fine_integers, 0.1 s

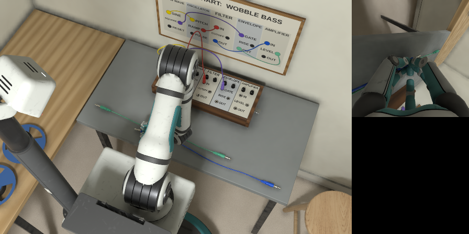R 384 203 835, 13 68 -72, 68 47 56, 4, tips 0 -13 146, 6 -4 144, 6 6 144, -5 6 144, -16 2 147. Base. Camera -238 -257 2347, 43 22 -88, 41 -91 -3
38426,20281,83550,-10912,-25469,-10912,357,0,-1319,14630,566,-410,14358,568,644,14431,-466,597,14424,-1585,244,14724,0,0,0

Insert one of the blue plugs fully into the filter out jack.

38436,20297,86163,-10906,-25461,-10927,0,0,88,13922,-537,192,13554,-344,-459,13526,331,-505,13523,718,143,13524,2,-1,-3
